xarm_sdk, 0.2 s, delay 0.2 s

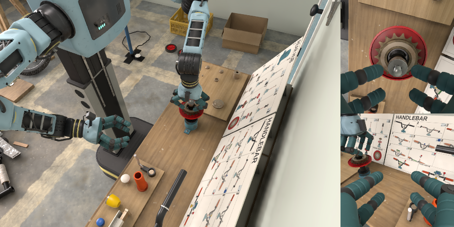R 320 -273 211, 82 47 -31, 50 -87 0, 39, tips 19 -28 131, 19 28 131, -19 28 131, -19 -28 131. L 444 -33 150, 0 -1 -100, 98 21 0, 32, tips 19 24 109, 19 -24 109, -19 -23 109, -19 24 109. Base. Camera 706 -572 905, -33 51 -80, 88 48 -7
right.set_servo_cartesian([320.3, -272.6, 211.1, -179.5, -71.7, 29.2])
right.set_gripper_position(300)
right.move_thumb(18.6, -27.8, 131.0)
right.move_index(18.6, 27.8, 131.2)
right.move_middle(-18.6, 28.3, 131.2)
right.move_ring(-18.6, -28.0, 131.2)
left.set_servo_cartesian([444.2, -32.7, 150.1, -179.9, 0.5, 102.4])
left.set_gripper_position(242)
left.move_thumb(18.6, 23.9, 108.9)
left.move_index(18.6, -24.1, 109.1)
left.move_middle(-18.6, -23.4, 108.8)
left.move_ring(-18.6, 23.9, 108.8)
base.move(0.0, 0.0, 0.0)

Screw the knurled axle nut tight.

right.set_servo_cartesian([320.2, -272.4, 211.2, -179.5, -71.7, 29.2])
right.set_gripper_position(298)
right.move_thumb(18.6, -27.9, 131.0)
right.move_index(18.6, 27.9, 131.5)
right.move_middle(-18.6, 28.4, 131.3)
right.move_ring(-18.6, -28.6, 131.5)
left.set_servo_cartesian([457.7, -20.8, 149.5, -179.8, 0.1, 161.3])
left.set_gripper_position(243)
left.move_thumb(18.6, 24.0, 108.7)
left.move_index(18.6, -24.4, 108.8)
left.move_middle(-18.6, -23.6, 108.9)
left.move_ring(-18.6, 23.5, 109.0)
base.move(0.0, -0.1, 0.0)
